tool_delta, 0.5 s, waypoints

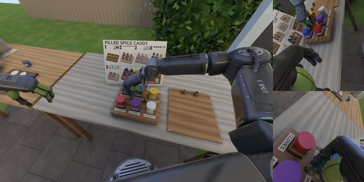R -35 473 375, 0 100 1, -97 0 25, 0, tips 16 35 124, 24 50 126, 6 52 126, -10 42 57, -22 41 52. L -399 355 242, 0 100 -1, -94 0 -35, 61, tips 15 -9 125, 24 -85 126, 6 -85 126, -10 -40 66, -21 -39 60. Base. Head -11 50. Camera 566, 0 77 64, 100 0 0

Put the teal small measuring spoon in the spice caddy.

R500500504500500500499t500508498i499497499m500495498r500499501l501499501 L500499500500500500501t500501500i500500500m500499500r500500500l500500500 B500500500 E501500
